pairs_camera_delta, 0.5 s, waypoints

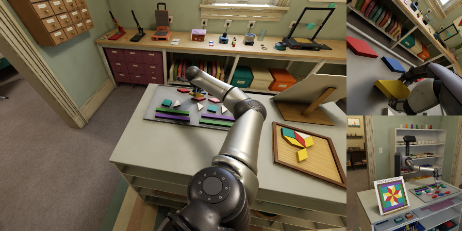R 138 -127 784, 1 68 74, 62 -58 53, 30, tips 13 18 104, 20 60 105, 5 60 105, -8 34 50. Base. Head -50 47. Camera 555, 0 -68 -73

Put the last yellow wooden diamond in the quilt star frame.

position x=+154 y=+53 z=-52 rotation rx=-0.2 ry=+3.9 rz=+4.7 grip=-15 thumb thumb_x=+1 thumb_y=+14 thumb_z=-3 index index_x=+0 index_y=-8 index_z=-1 middle middle_x=+0 middle_y=-7 middle_z=-3 ring ring_x=+0 ring_y=+1 ring_z=-2 | base forward=+0 left=+0 turn_left=+0.0
